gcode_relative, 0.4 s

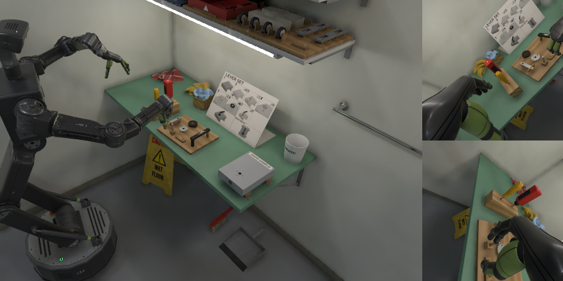R 617 -132 147, 10 -2 -100, 19 98 0, 40, tips 15 20 124, 24 74 126, 6 75 125, -10 40 66, -21 39 59. L 476 160 330, 0 0 -100, -100 0 0, 96, tips 15 12 123, 21 -106 124, 4 -106 125, -13 -107 122, -28 -104 102. Base. Camera 155 -1438 1147, 39 67 -63, 88 -47 4

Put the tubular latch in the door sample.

T1 G91 G1 X-0.7 Y1.8 Z0.6 A-0.1 B-0.1 C0.0 S31.0
T1 M100 (thumb) 0.0 3.9 -0.2
T1 M100 (index) -1.1 -0.4 -0.3
T1 M100 (middle) 1.0 0.1 -0.3
T1 M100 (ring) -0.9 -0.2 -0.3
T1 M100 (little) -0.2 0.0 1.0
T2 G91 G1 X-0.6 Y2.0 Z-0.1
M100 (base) 13.6 -30.8 4.8
